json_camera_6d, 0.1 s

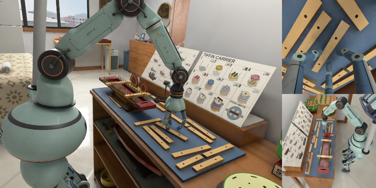R 149 151 946, -6 94 34, 75 -18 64, 42, tips 0 -29 147, 25 15 147, -25 15 147. Base. Camera 501, 7 -94 -34
{"arm": {"position": [0.149, 0.151, 0.946], "rotation": [-0.664, -0.294, 0.688, 0.746, -0.184, 0.640], "gripper": 0.042, "thumb": [0.000, -0.029, 0.147], "index": [0.025, 0.015, 0.147], "middle": [-0.025, 0.015, 0.147]}, "base": [0.000, 0.000, 0.000]}

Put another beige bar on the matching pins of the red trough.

{"arm": {"position": [0.148, 0.162, 0.950], "rotation": [-0.663, -0.295, 0.688, 0.746, -0.184, 0.640], "gripper": 0.048, "thumb": [0.000, -0.032, 0.147], "index": [0.027, 0.016, 0.147], "middle": [-0.028, 0.016, 0.147]}, "base": [0.000, 0.000, 0.000]}
